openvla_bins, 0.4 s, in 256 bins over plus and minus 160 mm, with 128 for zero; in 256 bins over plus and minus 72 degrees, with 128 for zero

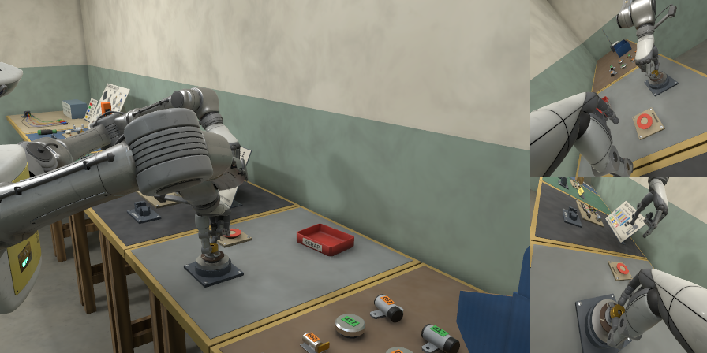R -128 171 1138, 1 96 29, 25 -28 93, 12, tips 17 32 122, 18 71 123, 7 48 68, -11 47 60. L -121 -4 1387, 2 96 28, -68 -19 71, 44, tips 12 -9 134, 16 -93 135, 7 -47 80, -10 -43 71. Base. Camera 556, -1 -96 -29

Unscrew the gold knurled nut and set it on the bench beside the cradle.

127 128 128 128 175 143 37 128 124 129 128 131 129 128 128 128 128 128 128 128 128 129 128 128 128 109 128 128 128 128 128 128 128 128 128 128 128 128 128 128 128
